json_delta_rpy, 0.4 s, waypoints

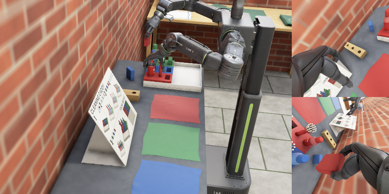R 542 -64 281, 47 -6 -88, 13 99 0, 57, tips 12 5 105, 20 75 105, 5 75 105, -9 35 47, -18 35 43. L 450 347 252, 0 0 -100, -97 24 0, 81, tips 12 8 104, 20 -86 105, 5 -86 106, -9 -34 56, -18 -33 50. Base. Camera 292 1920 996, 11 -86 -50, -99 -15 4

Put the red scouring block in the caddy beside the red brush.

{"right": {"position": {"x": -159.6, "y": 82.3, "z": -15.2}, "rotation": {"roll": 0.1, "pitch": 0.3, "yaw": 9.6}, "grip": 0.53, "thumb": {"thumb_x": 1.1, "thumb_y": 15.3, "thumb_z": -1.0}, "index": {"index_x": -0.3, "index_y": -7.6, "index_z": 0.0}, "middle": {"middle_x": -0.5, "middle_y": -8.3, "middle_z": -0.8}, "ring": {"ring_x": -0.2, "ring_y": 0.1, "ring_z": -0.3}, "little": {"little_x": 0.3, "little_y": 0.1, "little_z": 0.1}}, "left": {"position": {"x": 0.3, "y": 0.1, "z": -0.2}, "thumb": {"thumb_x": 0.0, "thumb_y": 0.2, "thumb_z": 0.4}, "index": {"index_x": 0.0, "index_y": 0.0, "index_z": 0.2}, "middle": {"middle_x": 0.0, "middle_y": -0.7, "middle_z": -0.1}, "ring": {"ring_x": -0.1, "ring_y": 0.7, "ring_z": -0.5}, "little": {"little_x": 0.4, "little_y": 0.4, "little_z": -0.6}}, "base": {"forward": 0.1, "left": -0.1, "turn_left": 0.0}}
